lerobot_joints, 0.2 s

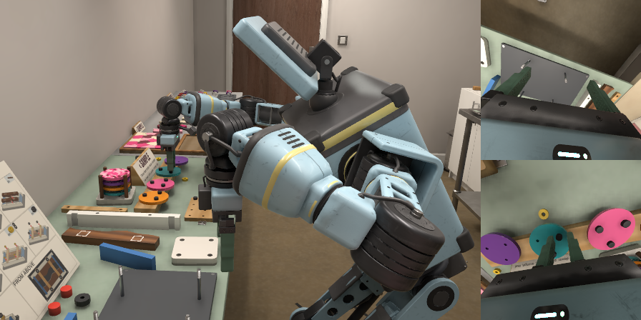R joints 109 64 -71 88 84 -98 32, 536 -445 66, 0 0 -100, 14 99 0, 25. L joints 136 76 -80 118 106 -110 45, 401 384 202, 0 0 -100, 0 100 0, 110. Torso joints 353. Base. Camera 448 1102 604, -10 -94 -32, -100 10 2
{"right_j1.pos": 108.7, "right_j2.pos": 63.6, "right_j3.pos": -71.4, "right_j4.pos": 88.1, "right_j5.pos": 84.3, "right_j6.pos": -97.7, "right_j7.pos": 31.5, "right_grip.pos": 22, "left_j1.pos": 136.3, "left_j2.pos": 75.6, "left_j3.pos": -80.2, "left_j4.pos": 118.0, "left_j5.pos": 105.6, "left_j6.pos": -109.9, "left_j7.pos": 45.4, "left_grip.pos": 100, "t1.pos": 353.3, "forward.pos": 0.0, "left.pos": 0.0, "turn_left.pos": 0.0}

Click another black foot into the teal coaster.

{"right_j1.pos": 109.0, "right_j2.pos": 64.9, "right_j3.pos": -70.8, "right_j4.pos": 96.9, "right_j5.pos": 86.1, "right_j6.pos": -99.3, "right_j7.pos": 39.1, "right_grip.pos": 22, "left_j1.pos": 136.2, "left_j2.pos": 75.6, "left_j3.pos": -80.3, "left_j4.pos": 118.0, "left_j5.pos": 105.5, "left_j6.pos": -109.8, "left_j7.pos": 45.4, "left_grip.pos": 100, "t1.pos": 353.8, "forward.pos": -0.2, "left.pos": -0.1, "turn_left.pos": 0.0}
